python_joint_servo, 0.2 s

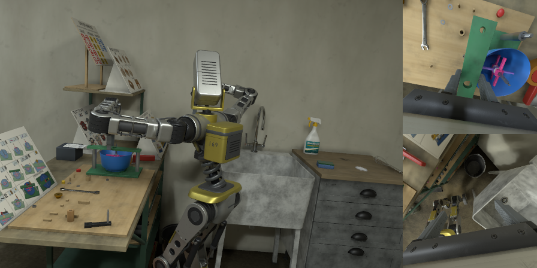R joints 3 115 22 116 -57 99 -147, 308 -349 298, 0 0 -100, 0 -100 0, 110. L joints 100 57 -89 109 -82 97 87, 416 248 177, -1 0 -100, 57 -82 0, 39. Torso joints 414. Base. Camera -757 1244 580, 54 -82 -20, -82 -56 9
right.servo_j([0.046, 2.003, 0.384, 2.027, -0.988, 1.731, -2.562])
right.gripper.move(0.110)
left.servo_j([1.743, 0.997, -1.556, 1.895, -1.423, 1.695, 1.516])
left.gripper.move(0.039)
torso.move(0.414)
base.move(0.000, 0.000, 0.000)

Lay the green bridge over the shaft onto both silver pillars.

right.servo_j([0.047, 2.003, 0.385, 2.027, -0.987, 1.732, -2.562])
left.servo_j([1.763, 0.872, -1.545, 1.760, -1.411, 1.716, 1.524])
left.gripper.move(0.029)
